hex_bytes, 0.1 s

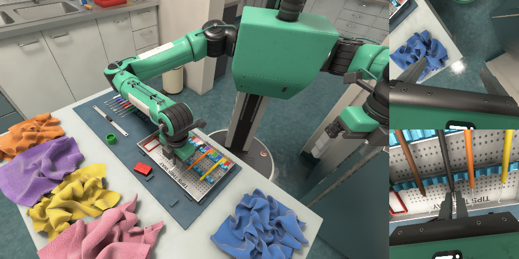R -30 559 363, 0 100 0, 72 -1 -69, 8. L 362 347 269, 1 100 0, 100 -1 3, 110. Base. Camera 598, 4 73 68, 100 -5 0

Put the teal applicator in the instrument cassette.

8127247AB800800800EA97FA805803800800800000800800800
